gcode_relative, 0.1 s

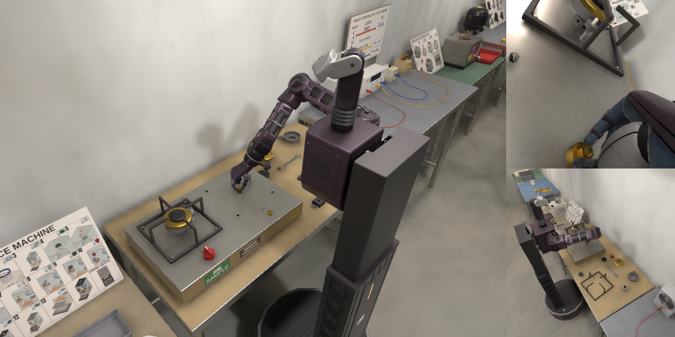R 424 43 108, 0 -1 -100, 44 90 -1, 5, tips 13 29 104, 12 56 105, 5 37 62, -8 34 55, -18 33 49. Base. Camera -375 757 1030, 56 -56 -61, -70 -71 0

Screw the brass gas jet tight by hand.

G91 G1 X0.7 Y0.9 Z0.4 A0.1 B-0.5 C3.2 S0.0
M100 (thumb) -0.2 4.9 -2.0
M100 (index) 1.0 -4.7 -1.0
M100 (middle) 0.1 -0.3 -1.8
M100 (ring) 0.1 -0.1 -1.6
M100 (little) 0.9 -0.1 -1.4
